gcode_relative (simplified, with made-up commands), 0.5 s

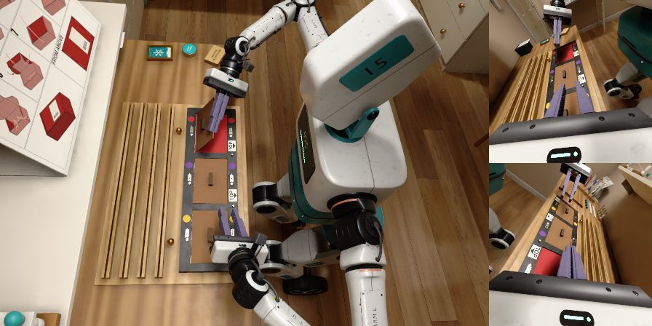R 385 -125 107, 26 84 -47, 87 1 50, 2. L 340 144 102, 14 -85 -51, -97 -1 -25, 26. Base. Camera 400 493 1018, -10 -48 -87, -99 3 10

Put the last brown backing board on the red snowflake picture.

T1 G91 G1 X2.6 Y-1.3 Z-0.1 A0.6 B-0.1 C0.3 S21.5
